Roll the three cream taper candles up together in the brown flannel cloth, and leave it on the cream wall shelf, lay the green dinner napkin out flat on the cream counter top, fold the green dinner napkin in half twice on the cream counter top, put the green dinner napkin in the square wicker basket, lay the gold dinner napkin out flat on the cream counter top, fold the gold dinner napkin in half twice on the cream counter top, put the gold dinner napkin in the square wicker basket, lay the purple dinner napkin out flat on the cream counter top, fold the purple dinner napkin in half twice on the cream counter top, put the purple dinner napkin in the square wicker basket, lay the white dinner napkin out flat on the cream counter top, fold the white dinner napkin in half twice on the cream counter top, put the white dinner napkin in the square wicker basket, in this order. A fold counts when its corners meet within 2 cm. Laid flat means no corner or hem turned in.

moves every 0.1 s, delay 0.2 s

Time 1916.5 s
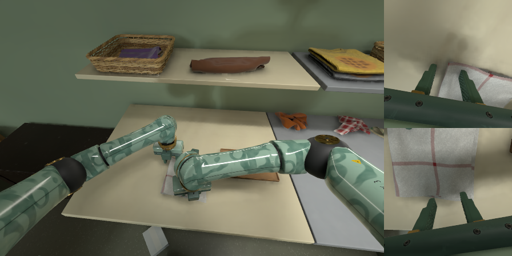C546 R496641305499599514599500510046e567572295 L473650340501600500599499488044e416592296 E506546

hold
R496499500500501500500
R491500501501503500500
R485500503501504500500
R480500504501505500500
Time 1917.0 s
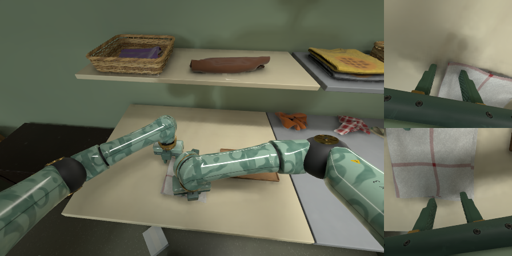C546 R495641305499599514600500509046e566572295 L473650340501600500599499488044e416592296 E506546

R474500505501505500500
R471501506501505500500
R470501506501505500500
R471501506501506501500
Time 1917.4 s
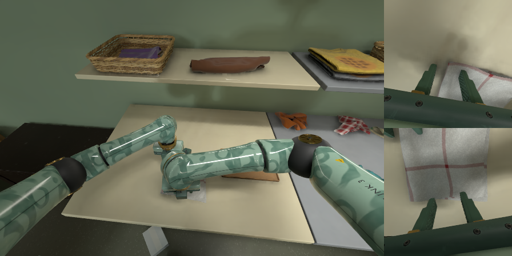C546 R487641307500599515600499502046e557573296 L473650340500600500599500488044e416592296 E506546

R473500506501505501500
R477500505501505501500
R483501504502504500500
R489502502502503500500
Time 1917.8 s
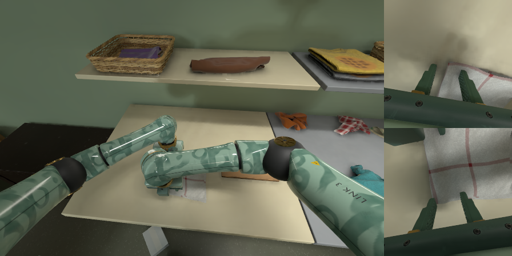C546 R475642310501599516600500494046e544573295 L473650340501600500599499488044e416592296 E506546

R495503501
R498504500
R500506500
R500508500
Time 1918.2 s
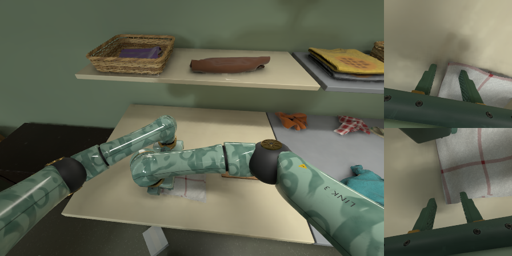C546 R469643311502598517599500489046e538574293 L473650340501600500599499488044e416592296 E506546

R500508500
R500507500
R501506500
R501506500
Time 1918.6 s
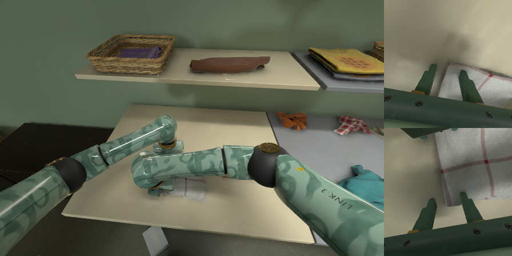C546 R469646311502598518599500489046e537576292 L473650340501600500599499488044e416592296 E506546

R500505500
R500503500
hold
R500503500
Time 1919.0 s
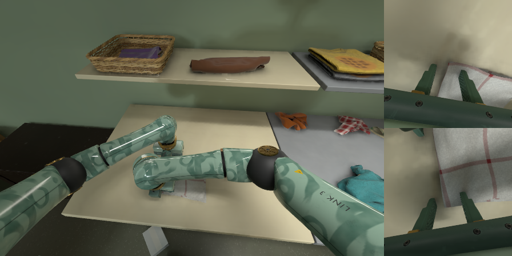C546 R469649311502598518599500489046e537577292 L473650340501600500599499488044e416592296 E506546

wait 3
L501502500500500501495
L501502500500500501491
L502502499
L502502499500500500495
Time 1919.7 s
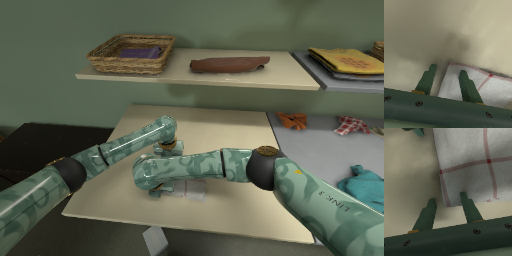C546 R469649311503598518599499489046e537577292 L473650340500600500599500488044e417592296 E506546

L503502499
L502502500
L502502500
hold
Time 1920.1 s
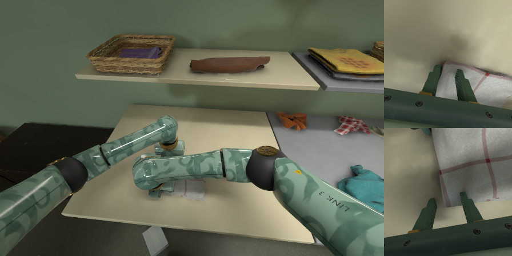C546 R469649311503598518599499489046e537577292 L475650340501600500599499488030e417592296 E506546

hold
hold
hold
L500502500500500501497
L501502500500500503500
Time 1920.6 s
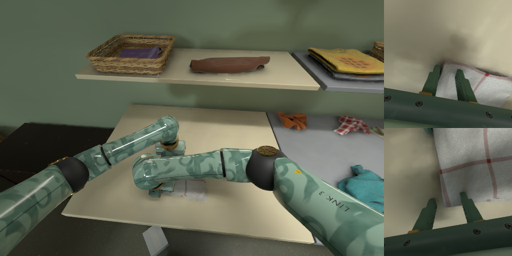C546 R469649311503598518599499489046e537577292 L475650340501600500599500488030e418592296 E506546

L500501500500500506497
L501501499501500508500
L501501499501500509500
L500501499501500509500
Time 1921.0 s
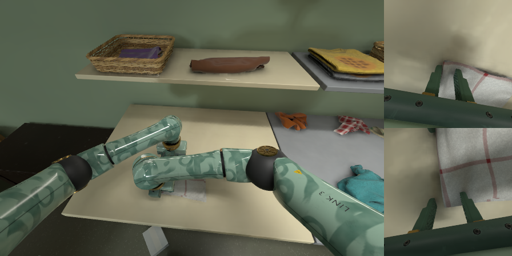C546 R469649311503598518599499489046e537577292 L475650340495600500599505488024e419591297 E506546

L501501499501500509497
L500501499500500509500
L499501500500500507500
L499502500501500504500
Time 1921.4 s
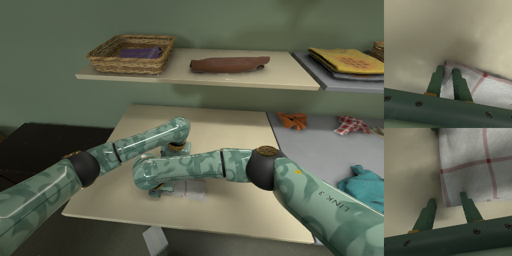C546 R469649311503598518599499489046e537577292 L476649339483598502598517489020e424590299 E506546

hold
L499502500500500501503
hold
hold
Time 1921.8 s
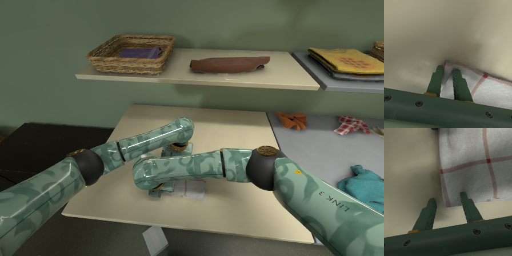C546 R469649311503598518599499489046e537577292 L476649340478598503597522489021e427589300 E506546

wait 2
R501503500499501500496 L500503499500500500497
R502503500499501498492 L501503499499500499494
R502503500500501497500 L501503499499500498500
R502502500500501497497 L500503500500500497500
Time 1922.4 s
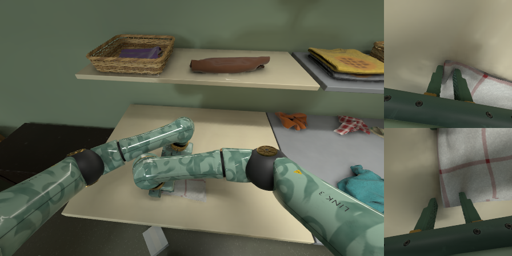C546 R470649311504599517599498488038e537577292 L476649339478598503597522489018e427589300 E506546

R503502499 L500503500500500497500
R502502500500500500497 L501503499499499497496
R502502500500500500495 L501503499499499497500
R502502500500500501500 L501503499500500496500
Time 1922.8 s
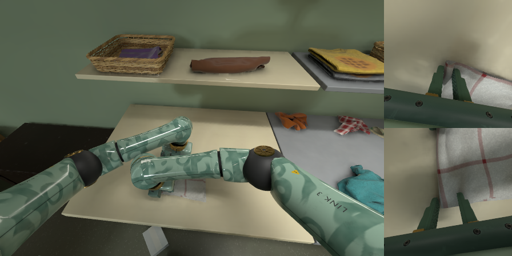C546 R471649311508598517599495487032e535576292 L476649340483598502598518489014e426590300 E506546

R502502500500499503500 L501503500500500496500
R503502500500499505497 L501502500500500496497
R503502500501499507500 L502502499499500496500
R502501500501499508500 L501502499499500496497
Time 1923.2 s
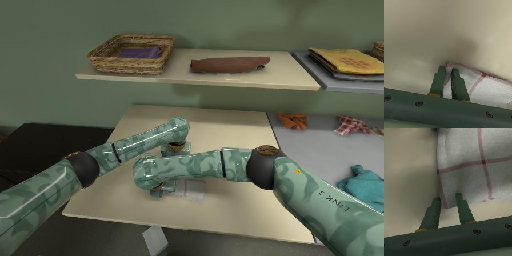C546 R471649311505598517599497488027e537577292 L477649340488599502599512489013e424590299 E506546

R502501499501498509500 L501502499499500496500
R502501499501498510497 L501502499500500497497
R502501499500498510496 L501502499500500497500
R501501499500499509500 L501502500500500497500
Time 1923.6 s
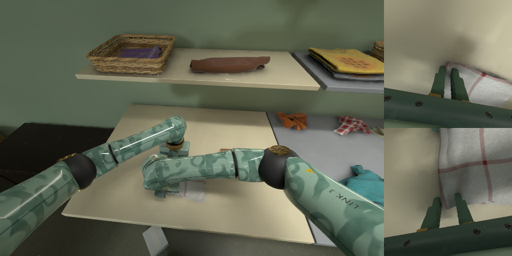C546 R472648311493598519599509490024e544578293 L477650339494600501599506489012e422591298 E506546

R501501499501499508500 L500502500
R500501500501499507500
R500502500500499504500
hold
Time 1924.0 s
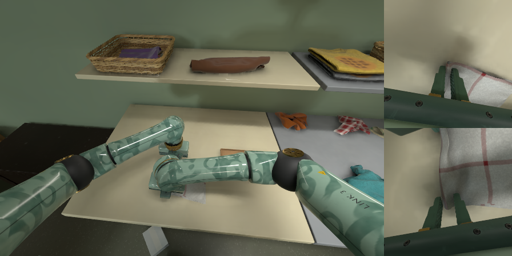C546 R472647311480596520597522493023e552580292 L477650339497600501599503489012e421591297 E506546

R500502500500500500503
hold
hold
hold
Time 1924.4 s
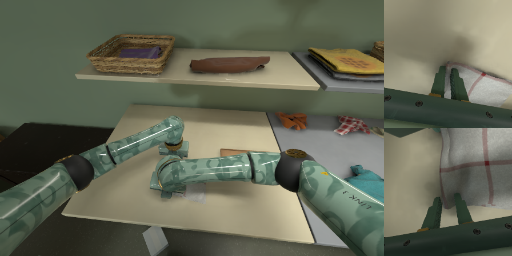C546 R472647311478596520597524493025e554581292 L478650339497600501599503489012e421591297 E506546

R501503500500500500496
R501503500500500499492
R501503500499500498500
R501502500499500498500
R502502499500501498500
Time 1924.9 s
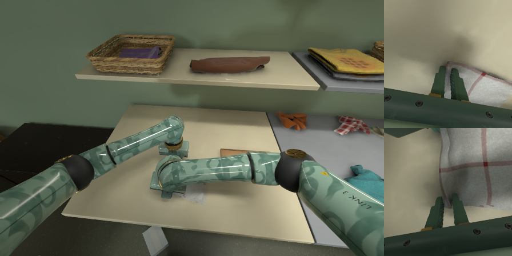C546 R472648311479596520597523493017e554581292 L477650339497600501599503489012e421591297 E506546

R502502499500501497497
R502502500
R501502500500500497497
R502502500500501496500
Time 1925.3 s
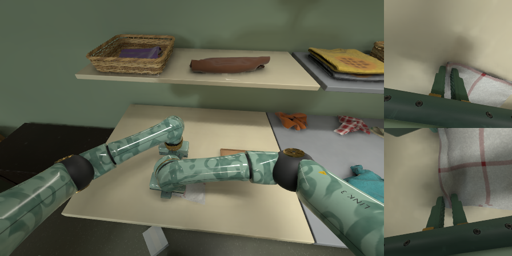C546 R473648310482597519598519492014e552580292 L477650339497600501599503489011e421591297 E506546

R502502500499501496500
R502502500499501495500
R502502500500501495497 L500502500500500500494
R502502500500501495500 L501502500499500499494
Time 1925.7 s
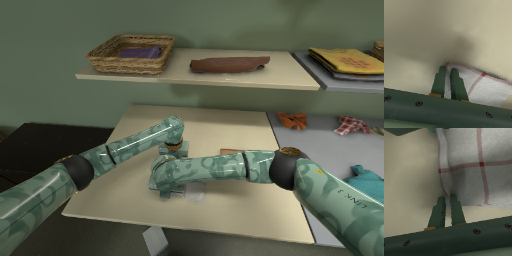C546 R473648310487597519598515491011e550580293 L478650339497600501599503489011e421591297 E506546

R502502500499500495497 L502502499499500498495
R502501500499500496500 L502502499500500498500
R502502499500501497500 L501503499500500498500
R502502499500501497500 L501501500
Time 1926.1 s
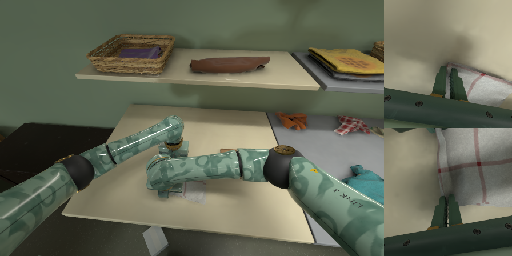C546 R474648311494598518599508490004e547578293 L478649339498600500599502489006e421591297 E506546

hold
R502501500
R502501500500500499490 L500501500500500500490
hold
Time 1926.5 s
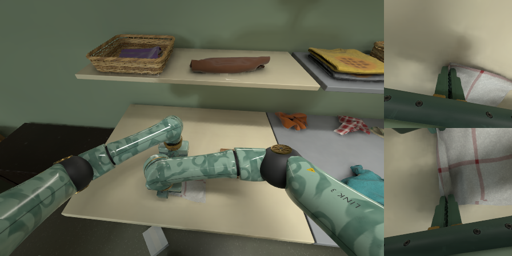C546 R474648310498598518599504489003e545578293 L478650339500600500599500489003e420592297 E506546

hold
hold
hold
R501499499 L500499499
R501495499 L501495499
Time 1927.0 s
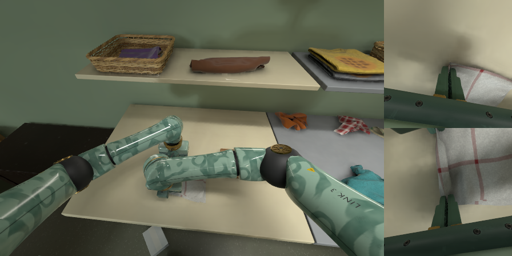C546 R475648310498598518599504489003e545578293 L478650339500600500599500489003e420592297 E506546

R501490499 L501491499
R502486499 L501487499
R502485498 L501485499
R502484498 L502484498
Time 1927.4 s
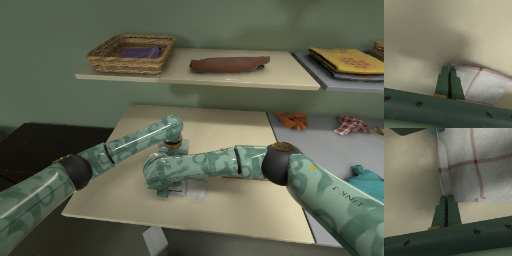C546 R475645310499598518599503489003e545576294 L478647339500600500599500489003e420591297 E506546

R503484498 L503485498
R505484497 L505485498
R507484497 L507484497
R509483496 L509484496
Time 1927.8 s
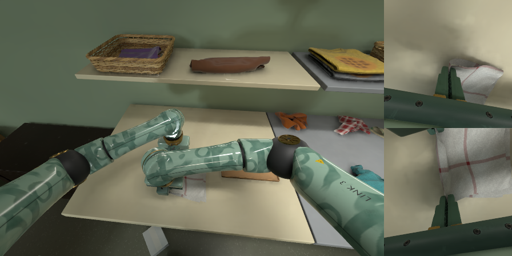C546 R476638309498598518599504489003e547573296 L480641338500600500599500489003e419588299 E506546

R511482496 L511483495
R513482496 L512483495
R514482495 L513483495
R516483495 L514483495
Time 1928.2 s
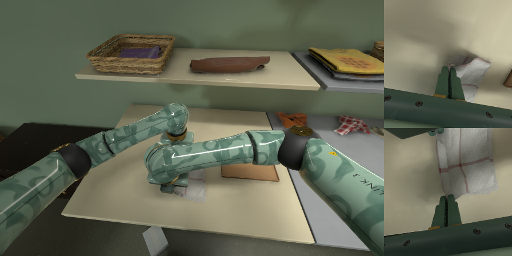C546 R480631308498598518599504489003e552568298 L484634336500600500599500489003e420585302 E506546

R516483495 L515484495e511494506
R516483495 L515485495
R515485496 L514485495
R515486496 L514486495
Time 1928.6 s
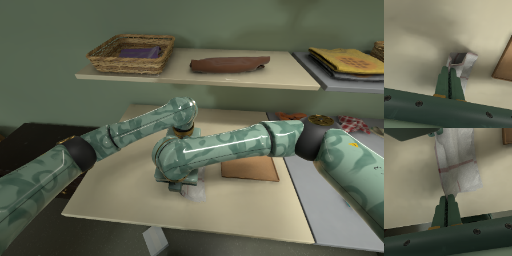C546 R487623306498598518599504489003e558562299 L490627334500600500599500489003e424581305 E506546

R515487496 L514487496
R515488496 L514488496
R515487496 L514489496
R516488495 L515489496
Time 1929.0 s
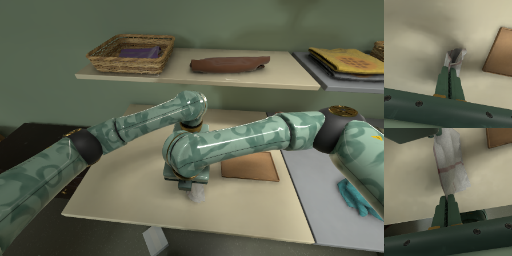C546 R493617304498598518599504489003e565557300 L496621333500600500599500489003e429578307 E506546

R517488496 L516488496
R518488496 L517489495
R518489496 L516490496
R517490496e516495496 L516490496
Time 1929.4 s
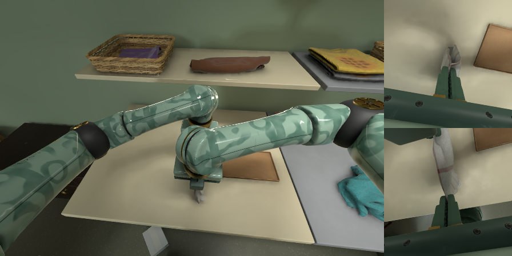C546 R500612302498598518599504489003e572552299 L503616331500600500599500489003e434574309 E506546

R516491497 L516491497
R515492498 L515493497
R514494498 L514494497
R513496497 L512495498
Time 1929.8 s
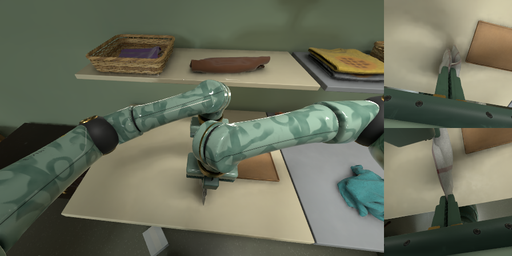C546 R508608301498598518599504489003e579549298 L509612330500600500599500489003e441570310 E506546

R512497498 L512497498
R512498499 L511498498
R510498499 L510498498
R507499499 L507499499
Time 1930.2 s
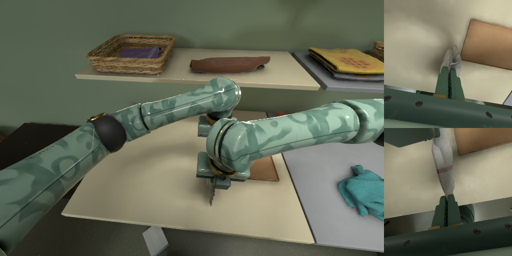C546 R513606300498598518599504489003e585547296 L515611329500600500599500489003e446568311 E506546

L503499499
hold
hold
hold
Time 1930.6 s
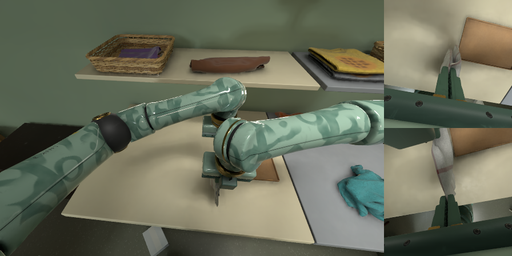C546 R516606300498598518599504489003e588547294 L517610328500600500599500489003e449568310 E506546

hold
hold
hold
hold
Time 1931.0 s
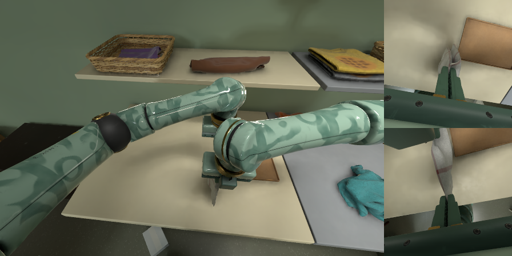C546 R516606300498598518599504489003e588547294 L517610328500600500599500489003e449568310 E506546

hold
hold
hold
hold
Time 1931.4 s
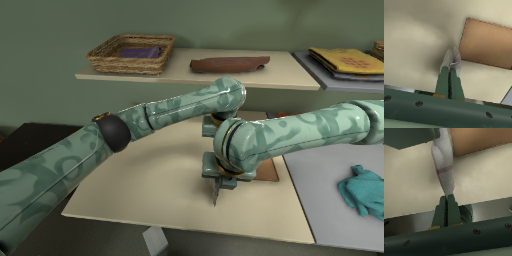C546 R516606300498598518599504489003e588547294 L517610328500600500599500489003e449568310 E506546

hold
hold
hold
hold
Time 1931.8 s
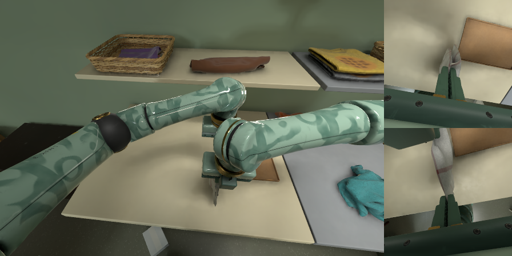C546 R516606300498598518599504489003e588547294 L517610328500600500599500489003e449568310 E506546

hold
hold
hold
R500502499499500498500 L500502500500500499500e500507497
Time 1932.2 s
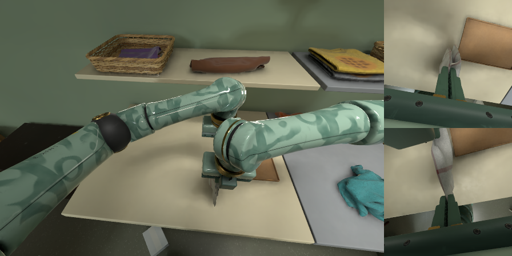C546 R516606300498598518599504489003e588547294 L517610328500600500599500489003e449568310 E506546

R500505499499500497500 L500505500500500497500
R499507500500501497500 L499508500500500496500
R498508500500501497500 L498509500500500496500
R497508500500500497500 L497508500499500497500
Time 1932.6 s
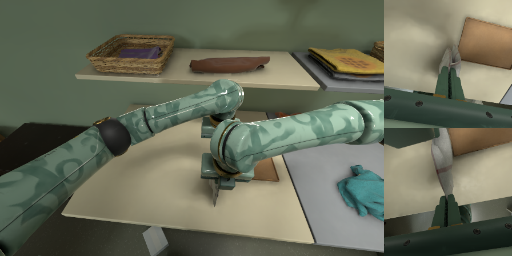C546 R516608300501599517599501489003e587547295 L517612329503600500599497489003e448570309 E506546

R495508500500500497500 L496507500500500497500
R494507500500501497500 L494507500500500498500
R493505500 L493506500500500498500
R493504500500500499500 L493504500500500498500
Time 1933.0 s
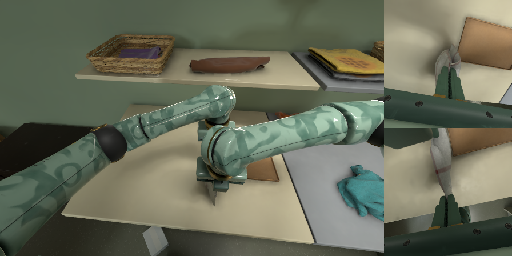C546 R514611300506598517599496488003e583548297 L516616329507600499599493489003e445575308 E506546

R493503500500500499500 L493503500
R492502500e490503503 L492502500
R491502500500500499500e489504503 L492502500500500499500
R491502500e489504502 L491502501
